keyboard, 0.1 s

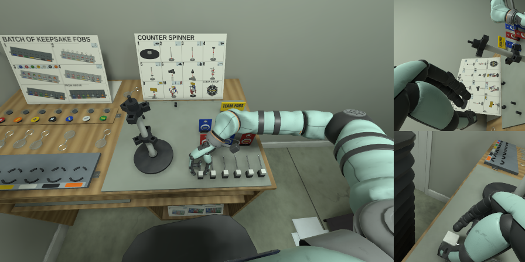R 17 509 211, 3 86 -51, -100 0 -4, 14, tips 13 21 105, 13 58 106, 5 36 62. L -412 240 151, 10 80 59, -78 43 -45, 14, tips 12 -26 105, 20 -53 106, 6 -53 105. Base. Head -10 48. Camera 551, 1 79 61, 100 -1 0

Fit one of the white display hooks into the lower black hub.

R> d1 f1
